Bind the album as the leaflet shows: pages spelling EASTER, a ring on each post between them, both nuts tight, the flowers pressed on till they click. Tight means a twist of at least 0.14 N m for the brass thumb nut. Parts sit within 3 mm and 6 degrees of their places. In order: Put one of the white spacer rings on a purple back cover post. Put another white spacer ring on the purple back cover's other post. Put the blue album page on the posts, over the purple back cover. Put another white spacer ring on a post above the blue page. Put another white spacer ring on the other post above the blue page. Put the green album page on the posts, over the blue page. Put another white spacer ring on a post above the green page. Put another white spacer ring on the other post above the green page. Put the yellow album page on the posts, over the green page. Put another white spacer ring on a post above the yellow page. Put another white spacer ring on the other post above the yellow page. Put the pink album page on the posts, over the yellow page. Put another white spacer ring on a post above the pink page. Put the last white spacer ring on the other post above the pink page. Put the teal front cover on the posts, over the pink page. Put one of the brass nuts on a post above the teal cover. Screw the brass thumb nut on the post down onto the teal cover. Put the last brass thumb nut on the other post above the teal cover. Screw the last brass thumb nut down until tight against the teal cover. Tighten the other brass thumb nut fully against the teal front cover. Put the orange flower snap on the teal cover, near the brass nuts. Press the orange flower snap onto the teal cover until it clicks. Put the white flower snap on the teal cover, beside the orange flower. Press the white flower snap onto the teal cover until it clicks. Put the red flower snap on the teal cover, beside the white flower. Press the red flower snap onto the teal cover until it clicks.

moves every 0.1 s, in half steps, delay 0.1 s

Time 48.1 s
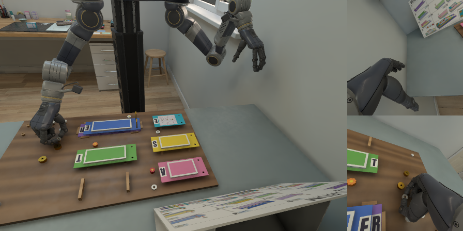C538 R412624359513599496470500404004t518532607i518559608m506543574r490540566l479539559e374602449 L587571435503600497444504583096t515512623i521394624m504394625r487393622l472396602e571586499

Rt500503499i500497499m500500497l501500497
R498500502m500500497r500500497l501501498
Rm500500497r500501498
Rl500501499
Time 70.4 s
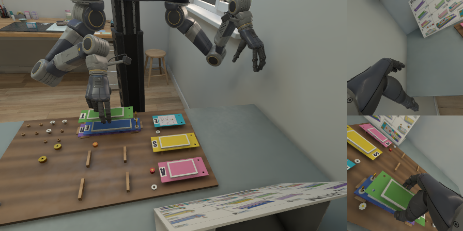C538 R451607380500600500523500403069t516504624i524588625m506588626r490541560l479540555e378593423 L587571435503600497444504583096t515512623i521394624m504394625r487393622l472396602e571586499

R530508506497498505500
R522508506
R511510504
R502508502
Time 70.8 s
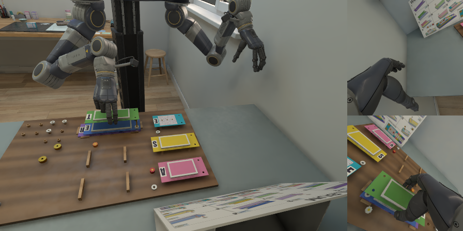C538 R457609381497600498524499403069t516504624i524588625m506588626r490541560l479540555e382593419 L587571435503600497444504583096t515512623i521394624m504394625r487393622l472396602e571586499

R498506502
R498506502
R498504500
R498502498
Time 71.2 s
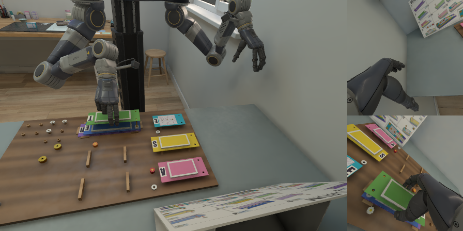C538 R457611381497600498524499403069t516504624i524588625m506588626r490541560l479540555e382594420 L587571435503600497444504583096t515512623i521394624m504394625r487393622l472396602e571586499

R500500500
R500500502
R499500504
R497500507e498496498
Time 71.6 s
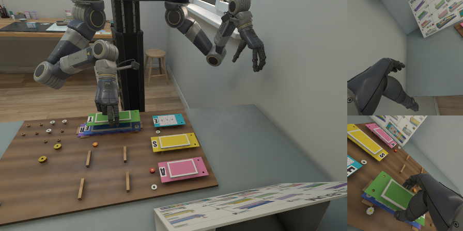C538 R457611381497600498524499403069t516504624i524588625m506588626r490541560l479540555e382594420 L587571435503600497444504583096t515512623i521394624m504394625r487393622l472396602e571586499

hold
R498500500
R498502498
R500502500
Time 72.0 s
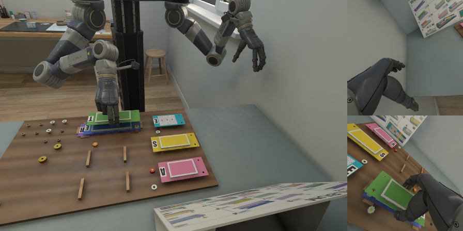C538 R457611381497600498524499403069t516504624i524588625m506588626r490541560l479540555e382594421 L587571435503600497444504583096t515512623i521394624m504394625r487393622l472396602e571586499

hold
hold
R498500500
hold
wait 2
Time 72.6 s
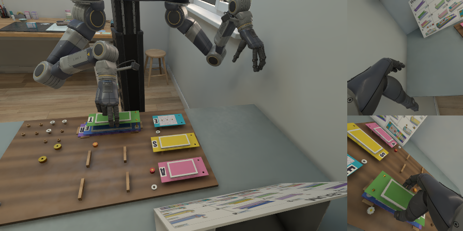C538 R457612381497600498524499403069t516504624i524588625m506588626r490541560l479540555e382594421 L587571435503600497444504583096t515512623i521394624m504394625r487393622l472396602e571586499

R498502502t499505500m500497499
R498506502
R498506502
R498506500
hold
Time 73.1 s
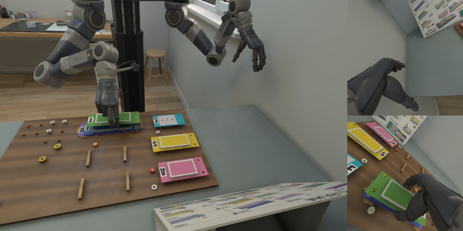C538 R457613381497600498524499403069t515504624i524588625m506587625r490541560l479540555e381594422 L587571435503600497444504583096t515512623i521394624m504394625r487393622l472396602e571586499

R500502500
R500502500
R500502502
hold
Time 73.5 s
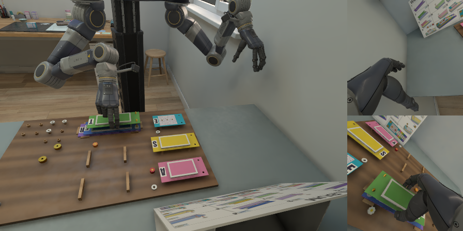C538 R457614381497600498524499403069t515504624i524588625m506587625r490541560l479540555e381595422 L587571435503600497444504583096t515512623i521394624m504394625r487393622l472396602e571586499

R499500504
R497500503
R496500501
R498502500
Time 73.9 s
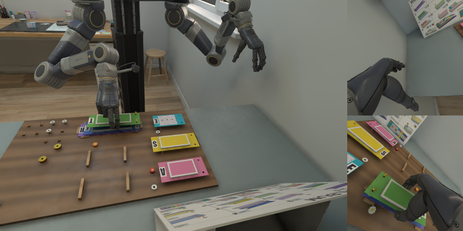C538 R457614381497600498524499403069t515504624i524588625m506587625r490541560l479540555e381595422 L587571435503600497444504583096t515512623i521394624m504394625r487393622l472396602e571586499

hold
R498506500
R498512500
R498516502
